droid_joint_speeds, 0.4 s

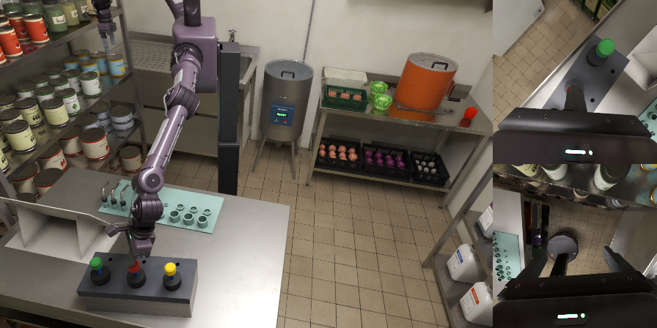R joints -35 144 47 99 -79 40 140, 483 -247 502, 0 0 -100, 0 -100 0, 110. L joints 49 94 -101 38 -25 44 90, 222 853 245, 34 15 -93, 39 -92 -1, 0. Torso joints 900. Base. Camera -27 1449 1109, -10 -77 -63, -99 9 6

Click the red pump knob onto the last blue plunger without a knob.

[0.01, -0.03, -0.02, 0.01, 0.00, -0.01, -0.02, 0.00, 0.04, 0.13, 0.31, 0.11, -0.45, -0.13, -0.39, 1.00, 0.001, 0.000, 0.000, 0.000]
